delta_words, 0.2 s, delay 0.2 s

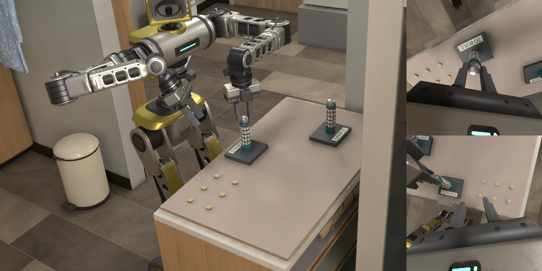R -108 860 1504, 49 86 -11, -22 0 -98, 40. L 36 925 1599, 0 100 0, 96 0 27, 27. Base. Camera 1080, -5 52 85, 99 10 0

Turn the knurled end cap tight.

R right 0 L away 1 cw 25 close 27 B500500500
